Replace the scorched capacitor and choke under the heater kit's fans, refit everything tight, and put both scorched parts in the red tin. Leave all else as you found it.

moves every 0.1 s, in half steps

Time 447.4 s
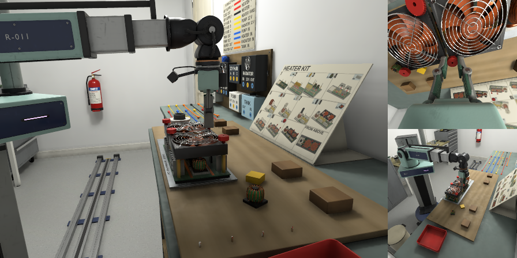C514 R510536428500600500505500600022e486480423

R500500500500638500500
R500500500500656500500
R500500500500660500500
R500500500500662500500
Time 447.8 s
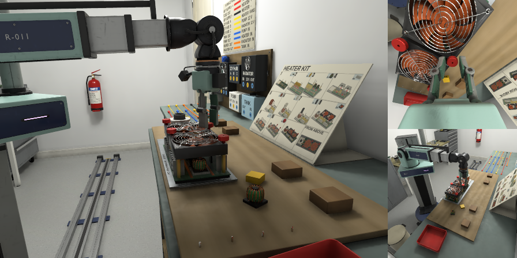C514 R510536428500600500577500563030e486480423

R500500500500662500500
R500500500500664500500
R500500500500664500500
R500500500500664500500
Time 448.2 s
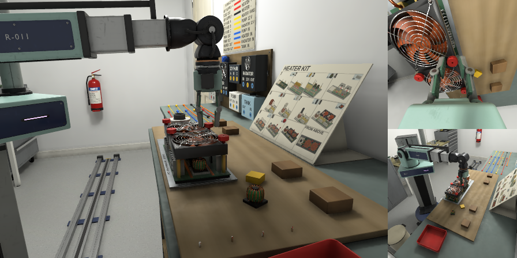C514 R510536428500600500600500490030e486480423

R500500500500662500500
R500500500500662500500
R500500500500662500500
R500500500500664500500
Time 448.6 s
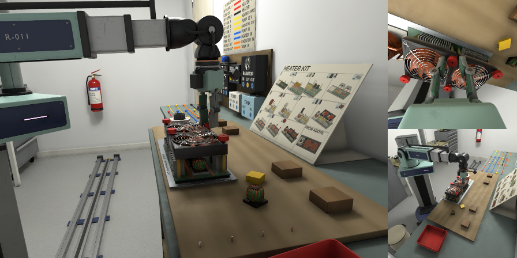C514 R510536428500600500555500416030e486480423

R500500500500664500500
R500500500500664500500
R500500500500662500500
R500500500500662500500
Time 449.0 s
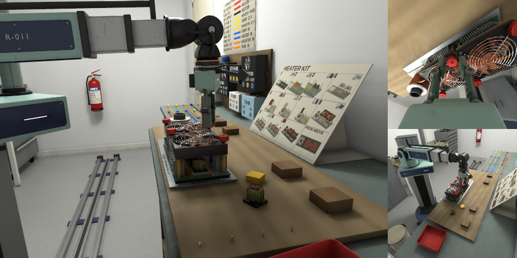C514 R510536428500600500458500409030e486480423

R500500500500662500500
R500500500500664500500
R500500500500664500500
R500500500500664500500
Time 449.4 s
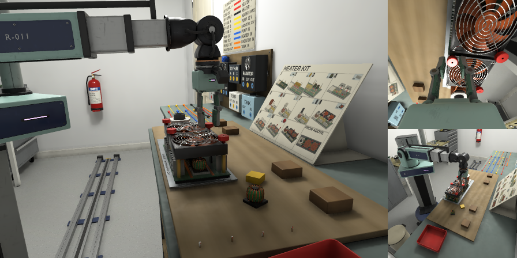C514 R510536428500600500406500465030e486480423

R500500500500662500500
R500500500500662500500
R500500500500662498500
R500500500500646498487
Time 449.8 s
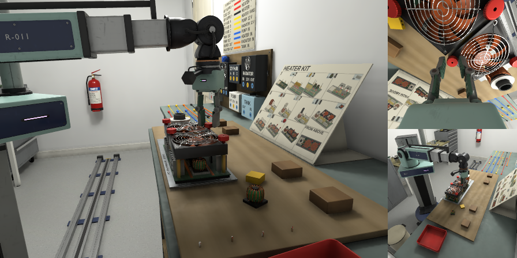C514 R510536428500600500414500552030e486480423

R500500500500564500500
R500500500500468500500
R500500500500392500500
R500500500500356500500
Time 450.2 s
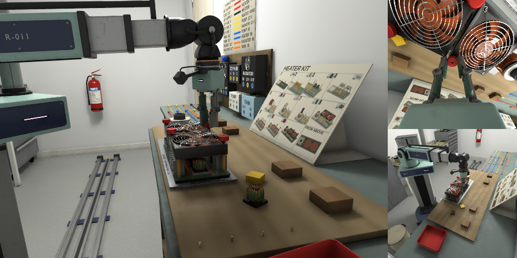C514 R510536427500600500432500574022e486480423

R500500500500344500500
R500500500500340500500
R500500500500338500500
R500500500500336500500
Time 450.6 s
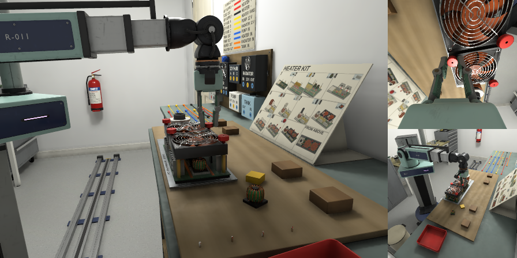C514 R510536427500600500400500498022e486480423

R500500500500336500500
R500500500500336500500
R500500500500338500500
R500500500500338500500
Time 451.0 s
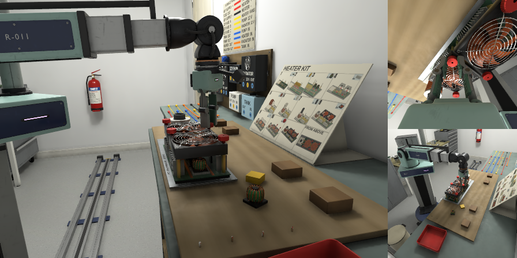C514 R510536427500600500439500420022e486480423

R500500500500338500500
R500500500500336500500
R500500500498336500500
R500500500498336500500
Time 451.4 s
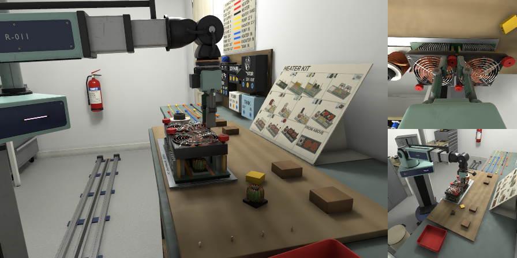C514 R510536427500600500535500406022e486480423

R500500500498336500500
R500500500500336500500
R500500500500338500500
R500500500500338500500
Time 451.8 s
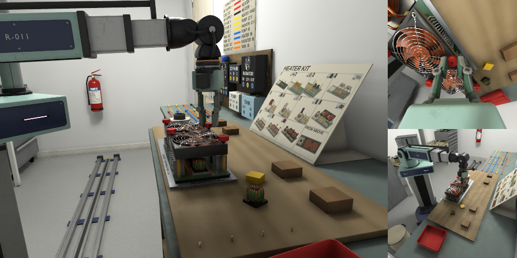C514 R510536428500600500595500469022e486480423

R500500500500338500500
R500500500500336500500
R500500500500336500500
R500500500500336500500
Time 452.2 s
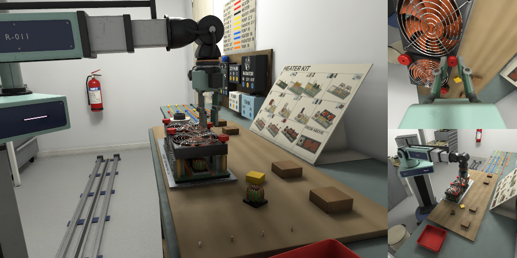C514 R510536428500600500584500555022e486480423

R500500500500336500500
R500500500500346500500
R500500500500388500500
R500500500500434500500
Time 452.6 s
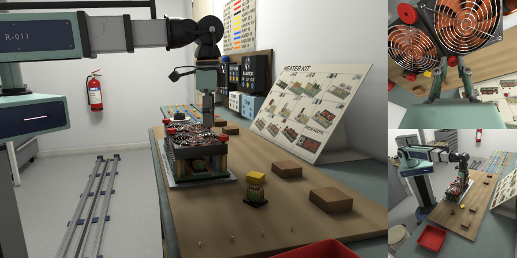C514 R510536428500600500523500597022e486480423

hold
hold
hold
hold
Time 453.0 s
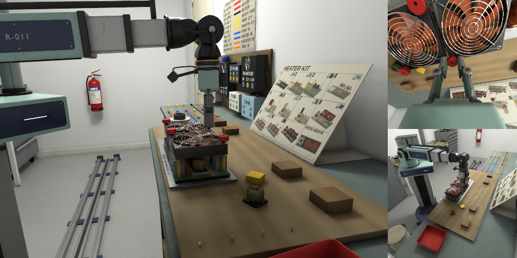C514 R510536428500600500504500600022e486480423

R500500500500550500510
R500500500500600500508
R500500500500640500500
R500500500500656498500
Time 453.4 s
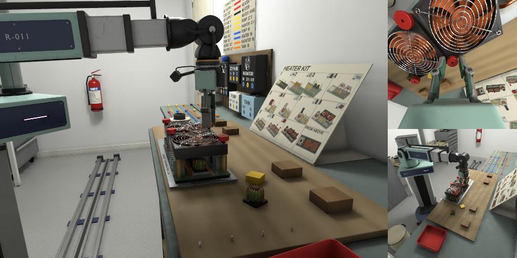C514 R510536428500600500543500590030e486480423

R500500500500660498500
R500500500500662500500
R500500500500662500500
R500500500500664500500
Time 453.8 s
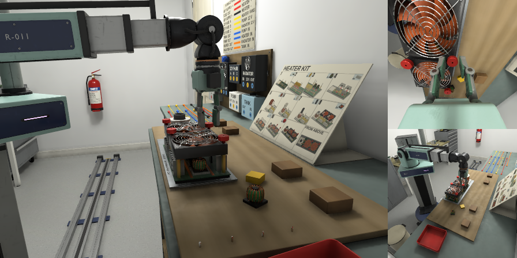C514 R510536428500600500597500524030e486480423

R500500500500664500500
R500500500500664500500
R500500500500662500500
R500500500500662500500
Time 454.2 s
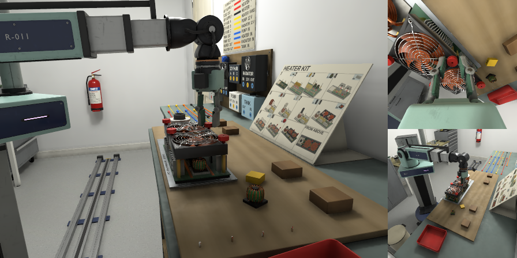C514 R510536427500600500579500439030e486480423

R500500500500662500500
R500500500500664500500
R500500500500664500500
R500500500500664500500
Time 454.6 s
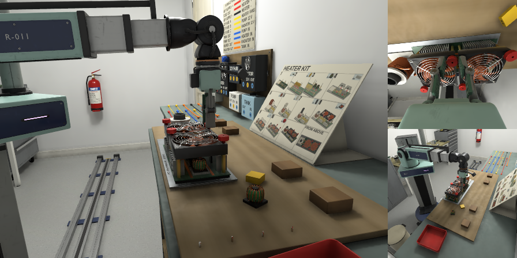C514 R510536427500600500501500400030e486480423

R500500500500662500500
R500500500500646500488
R500500500500564500500
R500500500500468500500
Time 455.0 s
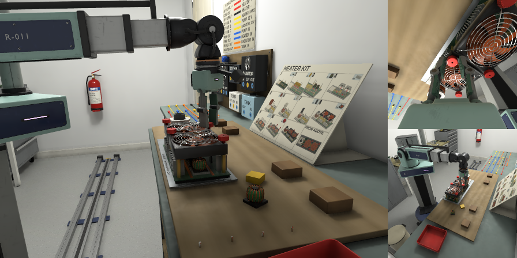C514 R510536428500600500432500427026e486480423

R500500500500392500500
R500500500500356500500
R500500500500342500500
R500500500500338500494
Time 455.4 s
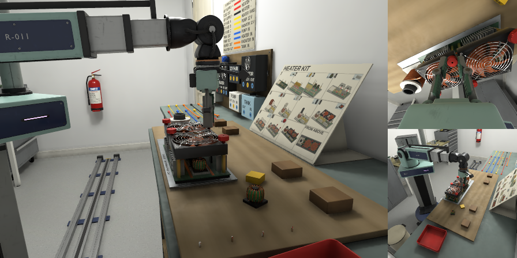C514 R510536428500600500480500402023e486480423

R500500500500336500500
R500500500500338500500
R500500500500338500500
R500500500500338500500
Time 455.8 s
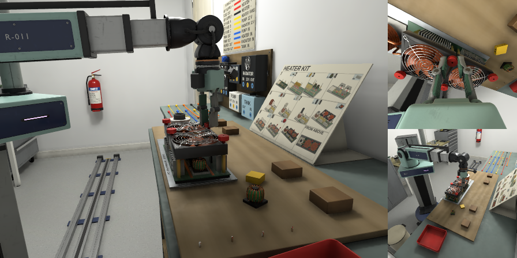C514 R510536427500600500572500431023e486480423

R500500500500336500500
R500500500500336500500
R500500500500336500500
R500500500500336500500
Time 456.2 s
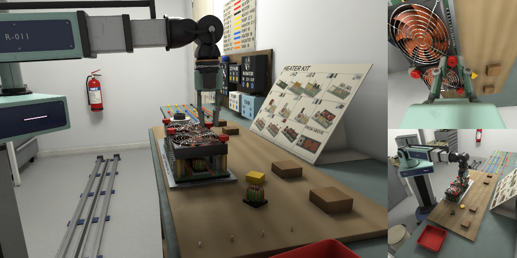C514 R510536427500600500599500513023e486480423

R500500500500338500500
R500500500500338500500
R500498500500338500500
R500496500500344500500
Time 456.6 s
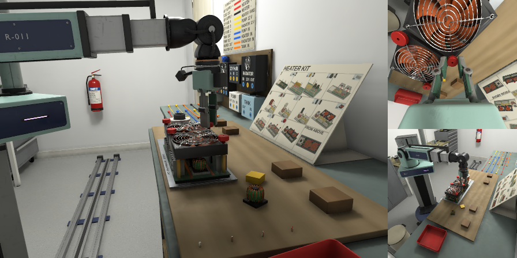C514 R510536427500600500561500579023e486479423

R500496500500386500500
R500498500500434500500
hold
hold
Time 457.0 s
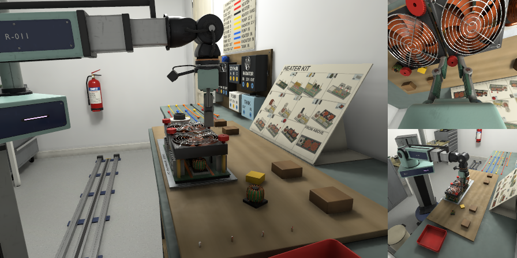C514 R510535427500600500505500600023e486479423

hold
hold
R500488500500504500500
R500478500500512498500
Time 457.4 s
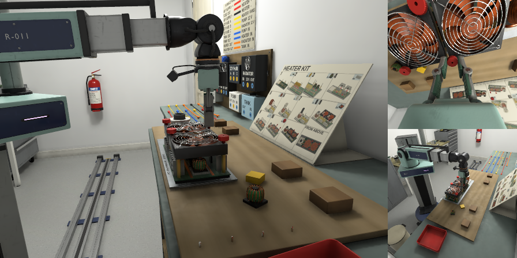C514 R510535427500600500504500600023e486479423

R506466502502538494500
R516464505502570490500
R530472507504600490500
R544488510506620492500
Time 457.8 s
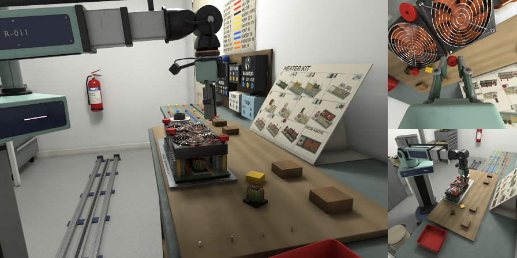C514 R512530428504600501527498596023e485475423

R559510513508632496500
R571532517508636500500
R571560517508638504500
R563578515506638508500
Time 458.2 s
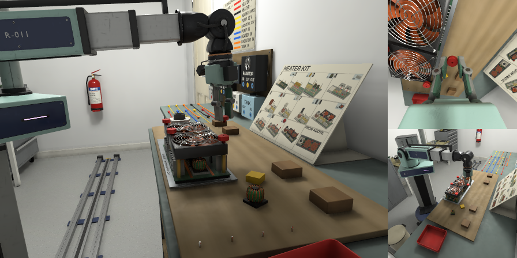C514 R521532430506600501584494555023e495478425

R538586508504638508500
R514582503504640508500
R492574498502640506500
R482564495502638504500
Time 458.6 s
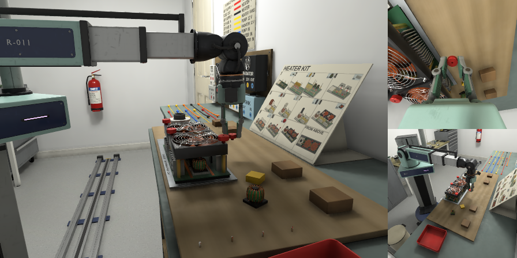C514 R527545431502600500598498481023e501489426

R482556495500630502500
R484548495500616502500
R490542498500588502500
R496536500500558500500
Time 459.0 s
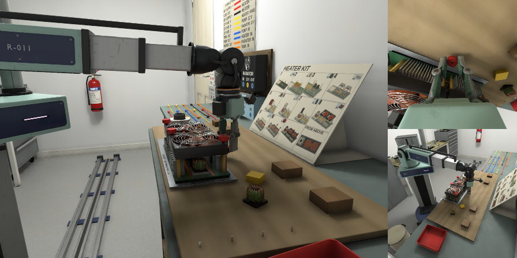C514 R524555431500600500559500419023e500496426

R498526500500532500500
hold
R500506500
hold
